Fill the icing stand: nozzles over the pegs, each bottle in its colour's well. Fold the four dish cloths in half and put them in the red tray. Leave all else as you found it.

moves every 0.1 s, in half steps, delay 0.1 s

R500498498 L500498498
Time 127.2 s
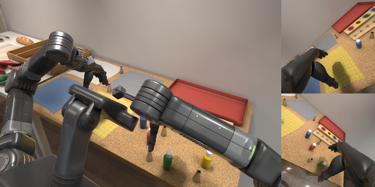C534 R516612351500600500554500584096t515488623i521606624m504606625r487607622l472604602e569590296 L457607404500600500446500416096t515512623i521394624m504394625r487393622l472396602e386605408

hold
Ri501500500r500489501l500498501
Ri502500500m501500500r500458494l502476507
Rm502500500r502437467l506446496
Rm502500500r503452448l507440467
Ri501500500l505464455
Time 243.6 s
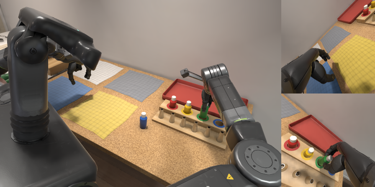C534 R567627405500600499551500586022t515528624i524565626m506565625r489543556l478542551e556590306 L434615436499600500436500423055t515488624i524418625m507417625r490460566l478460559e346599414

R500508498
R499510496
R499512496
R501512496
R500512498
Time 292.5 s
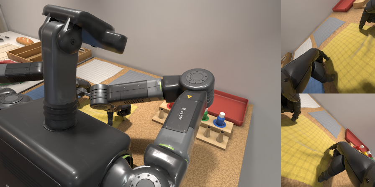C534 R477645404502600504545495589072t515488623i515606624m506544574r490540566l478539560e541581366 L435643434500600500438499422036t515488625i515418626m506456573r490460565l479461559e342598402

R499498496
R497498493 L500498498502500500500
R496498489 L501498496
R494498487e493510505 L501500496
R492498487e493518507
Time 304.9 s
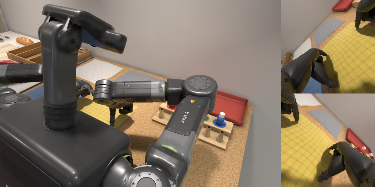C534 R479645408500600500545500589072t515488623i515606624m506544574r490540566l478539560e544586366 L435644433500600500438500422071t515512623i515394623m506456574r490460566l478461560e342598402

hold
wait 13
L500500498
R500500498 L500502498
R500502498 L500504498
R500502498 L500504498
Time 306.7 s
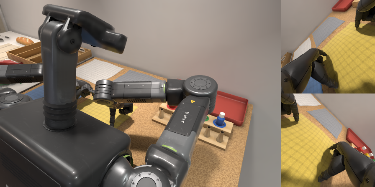C534 R478645408500600500545500589072t515488623i515606624m506544574r490540566l478539560e544586366 L435645433500600500438500422071t515512623i515394623m506456574r490460566l478461560e342598402

R500502498 L500504498
R500502498 L500504498
R500502498 L500504498
R500502498 L500504498
hold
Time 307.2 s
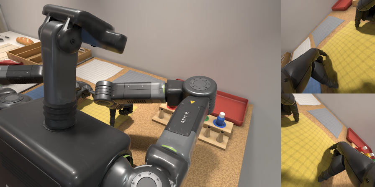C534 R478646408500600500545500589072t515488623i515606624m506544574r490540566l478539560e544587366 L435646434500600500438500422072t515512623i515394623m506456574r490460566l478461560e342598402

hold
hold
hold
Li501500500
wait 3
Rt500501500i500499500 Lt500496500i500503501
Rt500510503i500490503m500500499r500500499l500500499 Li500504501
Rt500522505i500479505m500500497r500500497l501500497 Lt500495501
Rt500523504i500478504 Lt500495501i500505501
Rt500514502i500488502m500500497r500500497l501501497 Li500506502
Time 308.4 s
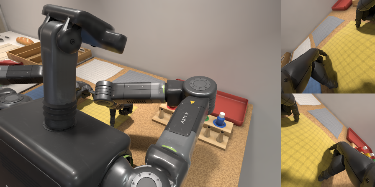C534 R478646408500600500545500589064t515492624i515600626m506544573r490540565l479539558e544587366 L435646434500600500438500422069t515510622i515396624m506456574r490460566l478461560e342598402

R502506498t501504500i501498500m500500497r500500497 Li501507502
Rt501499500i500503500m500500497r500500497l500500498 Li501508502
Ri500504499m500500497r500500497l500500498 Li501508502
Rt501498499i500505499r500501498 Li500508502
Rt501497499i500506499r500501500l500500501 Li500509502
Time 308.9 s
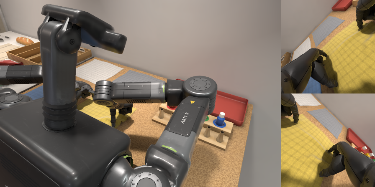C534 R478646408500600500545500589052t514500626i515590627m506544568r490540560l479540554e544586366 L435646434500600501438500422065t515508623i516400625m506456574r490460566l478461560e342598402

Rm500500502r500501502 Li500509502
Ri500505499m500500503r500500503l500500502 L501504496i500509502
Rt500497500m500500503l500499502
Ri500504499m500500502r500500502 Lt501499501i501508502
Rm500500502r500500502l501500502
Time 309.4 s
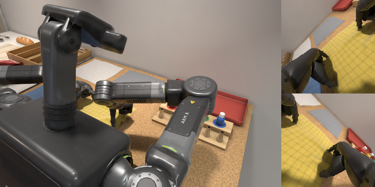C534 R478646408500600500545500589055t514499625i515594627m506544570r490541562l478540556e544587366 L436646434500600501438501422062t515507623i515403626m506456574r490460566l478461560e342598402

Li501508501
Rt500497499 Li500507501
Rm500500501r500500501 Li500506501
Li500505501
Ri500502499 L499504496
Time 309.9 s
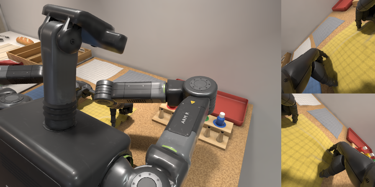C534 R478646408500600500545500589056t514498625i515597626m506544572r490541564l479540558e544587366 L436646434500600501438501422062t515507624i515404626m506456574r490460566l478461560e342598402

Rt501497499m500500501
Rl500499501 Li501505501
Ri500501500
Rt500498500i500499500
Li500504501
Lt501499500
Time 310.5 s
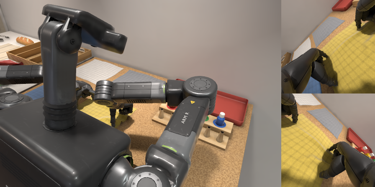C534 R478646408500600500545500589057t514498625i515597626m506544573r491541565l479539559e544587366 L436646434500600501438501422062t515507624i516404626m506456574r490460566l478461560e342598402

hold
Li500503500
hold
Li501502500
hold
Lt502499500i501503501
Li500504501
Li500505501
hold
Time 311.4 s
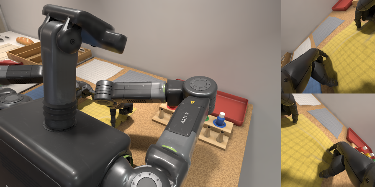C534 R478646408500600500545500589057t514498625i515597625m506544573r491541565l479539559e544587366 L436646434500600501437501422062t515507623i515403626m506456574r490460566l478461560e342598402

Li500505501
hold
Li500506501
hold
hold
Li500506501
hold
Lt501499500i500507501
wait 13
Lt500495502i500511503
Ri500501500r500499501 Lt500497501i500510502
Rt500495499i500503500m500500501 Li501509502
Rt500494499i500504500
Li501506501
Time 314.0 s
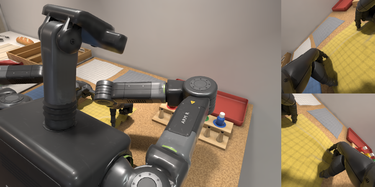C534 R478646408500600500545500589058t514498625i515599626m506544574r491540566l479539559e544587366 L436646434500600501437501422060t515506624i515405627m506456574r490460566l478461560e342598402

Rt501493499
Rt501494499i501502500 Li500504501
Rt501493498i501502499 Li500503501
Rt501493498i500501500
Rt501494498 Li500501500
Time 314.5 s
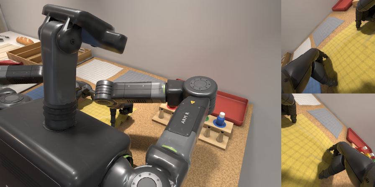C534 R479646408500600500545500589063t515493625i515601625m506544574r491540566l479539559e544587366 L436646434500600501438501422060t515506624i515405627m506456574r490460566l478461560e342598402

Rt500495499 Li501500500
Li500499500
Rt500498500 Li500497499
Li500496499
Li500495499
Rt500501500i500498501 Li500494498
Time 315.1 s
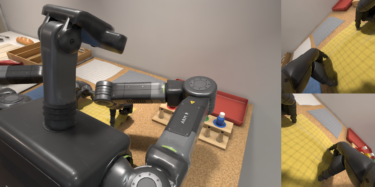C534 R478646408500600500545500589068t515490624i515602625m506544574r491540566l479539559e544587366 L436646434500600501438501422060t515506624i515405627m506456574r490460566l478461560e342598402

Rt500506502i500492502m500500499 Li500494498
Rt500511503i500488503m500500497r500500497l500500498 Li500494498
Rl501500497 L500504498500500500500i500495499
R501502496500500500500m500500497r500500497 Li500496499
R501504496m500500497r500500497l501501497
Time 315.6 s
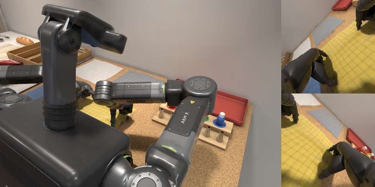C534 R478646408500600500545500589060t515495625i515597626m506544572r491540563l479539557e544587366 L435646433500600501438500422063t515505624i515398625m506456574r490460566l478461560e342598402

Rt500511502i501489502m500500497 Lt500497502i501502501
Rt500523502i501478501m500500497r499500497l500500498 Lt500491502i500505502m500500499l501500499
Rt501530502i502470501m500500497l500500498 Lt500485502i500511503m500500497r500500497l501500497
Ri502476499m500500497r500501498 Lt500478500i500517503
Rt501518500i501486498m500500497r500501498l500501498 Lt501474500i501521503m500500497r500500497l501500497
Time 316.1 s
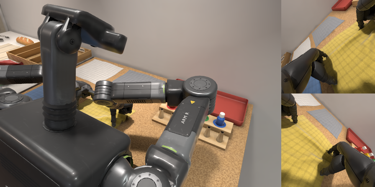C534 R478645408500600501545499589041t514506627i515581628m506544567r490540559l479539554e543586366 L435646433500600500437500422058t515502625i515401626m506456573r490460565l479461559e342598402

Rt502521496i502480492 Lt501478500i501516502m500500497r500500497l501500497
Rt501519494i500492495m500501498r500501498 Lt501486499i500509501m500500497r500500497
Rt501513496i499503499l500501499 Lt501495499i500501500m500500497r500500497l500500498
Rt501515497i499502502m500501499r500501499 Lt501499499i500497499m500500497r500500497l500500498
Rt501510499i499501501r499502500 Lm500500497l500499498
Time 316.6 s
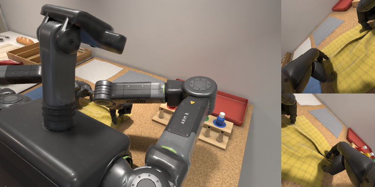C534 R478646407500600499545501590017t514521624i517561623m506545563r490541557l479541552e544587366 L435645433500600501437501422039t515489625i515413628m506456568r490460560l479461554e342598402

Rt501508499i499500500m500500502r499501501l500500501 Lt501501500i500496498m500499498r499499499
Rt501507499m500499504r500500503l500499502 Lm500499500r499498500l500499500
Rt501506499i500502501m500499504r500499503l501499503 Li500496499m500500502r500499502l500500502
Ri500502501m500499504r500499504l501499503 L502506500i500498499m500501503r500500503l500500503
Rt501504500i500503501m500500502r500500502 Lt500501500m500501503l500500502
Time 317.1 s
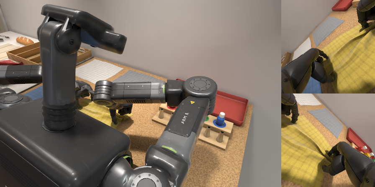C534 R478646407500600499545501589019t514520625i515564624m506544566r490542559l478540553e544587366 L435646433500600501437500422042t515490625i515410626m506456566r490459559l479460553e342598402

Rt500495501i499513502m500500502r500499503l500500502 Lt500505500i499497499m500500504r500500502l500500502
R504504501t500483500i499526501m500500502r500498503l500500503 Lt500510500i499495500m500500505r500499503l501501503
R504504501t501479500i500529500m500500502r500499505 Lt500512500i500495500m500500505r500499503l501501504
Rt501478498i500528498m500500505r500500502 Lt500512500r500500502
Ri500526497r500500502l500500502 Lt500514499r500500502
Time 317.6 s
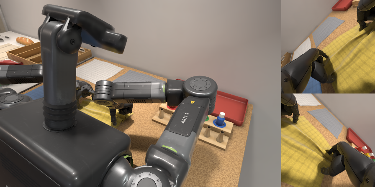C534 R478646407500600500545500589033t514511625i515575626m506543570r490540564l479540557e544586366 L436646434500600500438500422046t515493625i515405626m506457572r490459563l479461557e342598403

Rt500493499i500516497r500500501 Lt501515498r500501501
Ri500501500 Lt501515497r500501501
Ri500493502l501499500 Lt501515497r500501501
Rt500504500i500492502
Rt500512501i500490502m500500498r500501498l500500498
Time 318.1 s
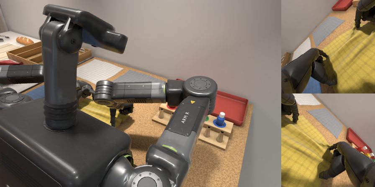C534 R479646408500600500545500589061t515496624i515601625m506543574r490540566l479540559e544587366 L436646434500600500437500422061t515506624i515402625m506457574r490460566l479461559e342598402

Rt500518501i500484503m500500497r500500497l500500497 Lt500501500
Rm500500497r500500497 Lt500491502i500507501m500500499r500500499l500500499
Rt500509500i500493501m500500497r500500497l501501498 Lt500484503i500513502m500500497r500500497l500500498
Rt501502500i501498500m500500497r500500497l501501498 Lt500480503i500516502l501500497
Rt501500500i500500499m500500497r500500497l500501498 Lm500500497r500500497
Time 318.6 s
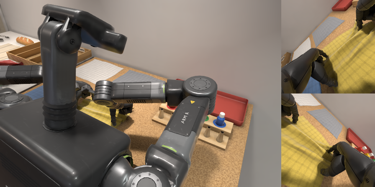C534 R478646408500600500545500589044t515508625i515591627m506544570r490540563l479540556e544586366 L436646434500600501437501422061t515507624i515405626m506456573r490460565l479461559e342598402

Rt500499500i500500499m500500497r500501498l500500498 Lt500488501i501509501m500500497r500500497l501500497
Rt500498500i500501499m500500499l500500499 Li501506500m500500497r500500497
Rm500500501r500501501l500500501 Lt501493500i501504500m500500497r500500497l500500498
Rm500500503l500500502 Lt500496500i500502500m500500497r500500497l500500498
R501498496m500500503r500500502l500499503 L500500498t500497500i500500499m500500497r500499498l500499498
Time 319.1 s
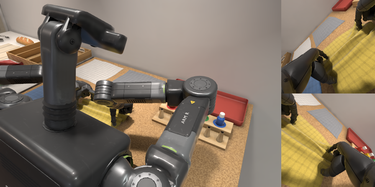C534 R478646408500600500545500589045t515508625i515592626m506544568r490541561l479540555e544587366 L436646434500600501438501422051t515499625i515411626m506456567r491460560l479461554e342598402

R501490496502500498500m500500503r500500502 L500492498t500498500i500499500m500499498l500499499
R500480498r500499502 L500480498502500498500i500499500m500500501r499498501l500499501
R500470498504500499500t500494500i500501500m500500504r500500502l500500502 L500470498i500499500m500500503r499500501l500500501
R504468501504500499500t500488500i500506500r500500502 L504468501503500496500t500502500i500498500r500500502l500500502
R507470507504500499500t500485499i500511499r500500502 L509470508503500496500t500508500i500492500m500500504r500501503l500500503
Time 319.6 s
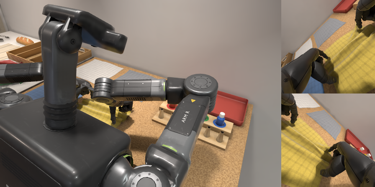C534 R479642408501600502545498589050t515503625i515593626m506543573r490541564l478539558e544585366 L435642434501600502438502422050t515498625i515410626m506456567r490459559l479460554e341598402

R510474514504500499500t500488498i500510498l501500501 L512474514504500499500t500513498i500486498m500500506r500502503l500500503
R513478516504500499500r500500501 L513478516504500499500t500511498i500488498r500500505l500500503
R513482516e503486494 L512482516m500500503
R510486514502500498500 L510484512r500499503
R507490507 L507490507l500501501
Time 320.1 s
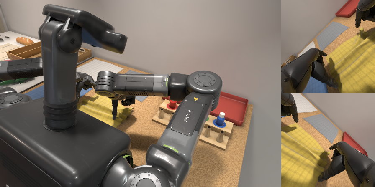C534 R481636412502600504545495589071t515488623i515605624m506543574r490541566l479539559e545581364 L438636438503600504438505422071t515512623i515395624m506456574r490460565l478460558e344598404

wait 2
Ll501500501
hold
R502498502
R504500513
R506500525
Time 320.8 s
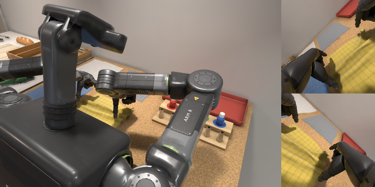C534 R482635413502600505545494589071t515488623i515605624m506543574r491541566l479539559e545580364 L439636439503600504438505422071t515512623i515395624m506456574r490460566l479461560e344598406

R510500540
R514498553
R515498567
R514500575
R504502584e468528523
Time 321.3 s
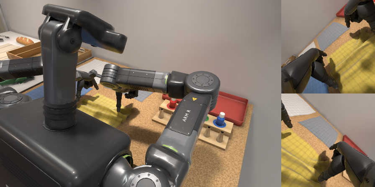C534 R484636425502600504545495589071t515488623i515605624m506543574r491541566l479539559e543582365 L439636439503600504438505422071t515512623i515395624m506456574r490460566l479461560e344598406

R492506586e457538529
R477514577e444532531
R471522562
R475530540
R486536522
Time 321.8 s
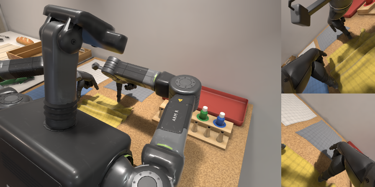C534 R482639446503600504545495589071t515488623i515605624m506543574r490541566l479539559e532589372 L439636439503600504438505422071t515512623i515395624m506456574r490460566l479461560e344598406

R495532507
R500522502e495526503
R505510507e495526503
R510502514e495522503
R515502519t501502501
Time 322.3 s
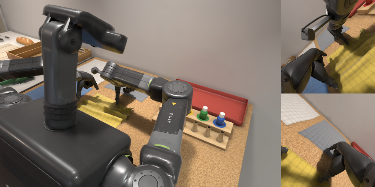C534 R480646450502600505545495589073t514486622i515605624m506543574r491541566l479539559e529595373 L439636439503600504438505422071t515512623i515395624m506456574r490460566l479461560e345598406

R517500521t501503501
R516500523t501506502
R516500523t501507503
R517498521t500508503
R517498521t500509503
